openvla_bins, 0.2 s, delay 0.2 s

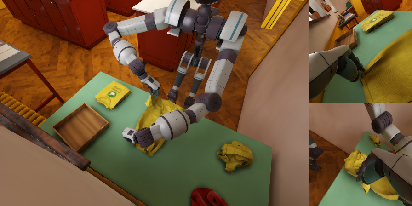R -8 -71 1095, -2 58 81, 87 41 -27, 0, tips 21 43 155, 30 61 154, 5 65 155. L -145 238 963, -3 58 82, 88 41 -26, 0, tips 22 -45 154, 30 -63 155, 6 -60 154. Base. Camera 974, 2 -58 -82

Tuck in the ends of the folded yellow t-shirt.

141 130 120 128 128 128 0 128 128 128 128 128 128 128 128 128 130 129 126 128 128 128 0 128 128 128 128 128 128 128 128 128 128 128 128
